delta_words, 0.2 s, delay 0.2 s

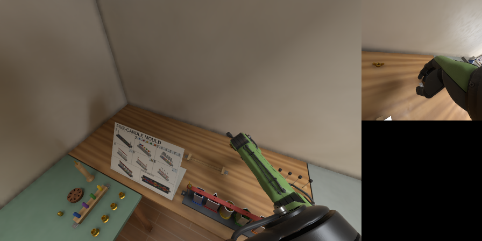R 358 699 441, 3 100 -1, 95 -3 31, 22, tips 15 31 123, 23 66 125, 6 68 124, -10 40 65. Base. Camera 1612, 0 69 72, 100 0 0

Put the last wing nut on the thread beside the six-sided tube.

R right 5 down 9 away 85 tipnear 3 ccw 17 tipleft 1 open 8t500494501i500503501m500502501r500500501 B500500500
